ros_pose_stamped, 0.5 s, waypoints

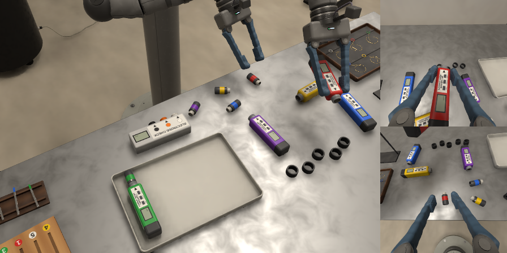R 466 252 873, 59 37 -72, 53 -85 0, 42. L 685 394 958, 76 6 -64, 8 -100 0, 34. Camera 1248 -18 1566, -62 7 -78, 11 99 0
right_pose: {position: {x: 0.4660, y: 0.2521, z: 0.8735}, orientation: {x: -0.892, y: -0.253, z: -0.359, w: 0.104}}
right_gripper: {position: 0.0417}
left_pose: {position: {x: 0.6854, y: 0.3936, z: 0.9583}, orientation: {x: -0.906, y: -0.038, z: -0.422, w: 0.017}}
left_gripper: {position: 0.0335}

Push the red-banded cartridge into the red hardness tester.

right_pose: {position: {x: 0.4749, y: 0.2577, z: 0.8238}, orientation: {x: -0.891, y: -0.256, z: -0.359, w: 0.105}}
right_gripper: {position: 0.0447}
left_pose: {position: {x: 0.6853, y: 0.3936, z: 0.9584}, orientation: {x: -0.906, y: -0.038, z: -0.422, w: 0.017}}
left_gripper: {position: 0.0001}
